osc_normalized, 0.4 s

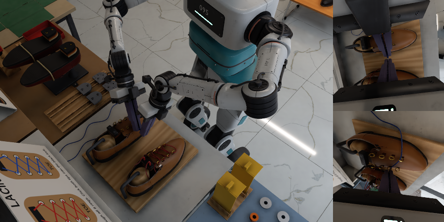R 525 95 101, 19 58 -79, -92 -18 -35, 4. L 515 133 107, 38 -9 -92, -92 -18 -36, 2. Base. Camera 737 679 1071, -29 -49 -82, -82 57 -4

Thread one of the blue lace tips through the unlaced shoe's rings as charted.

[0.000, 0.000, 0.000, 0.000, 0.000, 0.000, 0.99, 0.000, 0.000, 0.000, 0.000, 0.000, 0.000, 0.68, 0.000, 0.000, 0.000]
